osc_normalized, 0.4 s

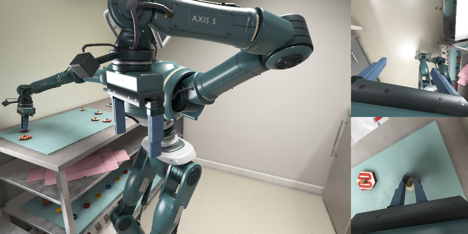R 429 -669 894, 20 4 -98, 17 -99 0, 22. L 318 375 1180, 0 0 -100, 0 -100 0, 110. Base. Camera 486 673 1335, -63 -71 -32, -75 66 3

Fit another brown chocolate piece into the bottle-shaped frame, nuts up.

[0.000, 0.000, 0.000, 0.000, 0.000, 0.000, 0.82, 0.000, 0.000, 0.000, 0.000, 0.000, 0.000, -1.00, 0.000, 0.000, 0.000]
